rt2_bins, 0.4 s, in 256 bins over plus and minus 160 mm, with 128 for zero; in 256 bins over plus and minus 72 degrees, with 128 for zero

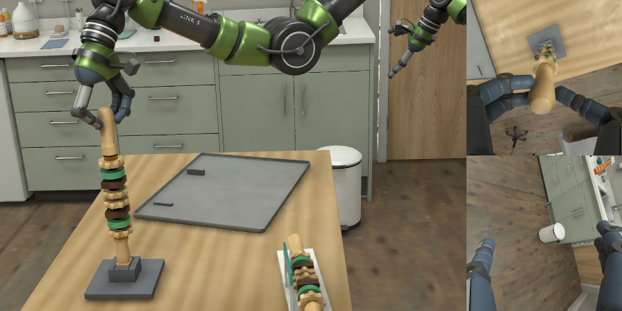R 496 -230 241, 83 -12 -54, 38 -58 72, 126, tips 0 -75 146, 12 74 147, -12 74 147. L 316 852 323, 3 -3 -100, -31 95 -4, 22, tips 0 19 129, 12 -19 130, -12 -20 130. Base. Camera -695 1393 675, 72 -59 -35, -65 -76 -6

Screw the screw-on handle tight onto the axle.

0 128 128 128 128 128 128 0 128 128 128 128 128 128 128 128 128 128 128 128 128 128 189 194 128 132 129 128 125 128 128 125 128 128 128 128
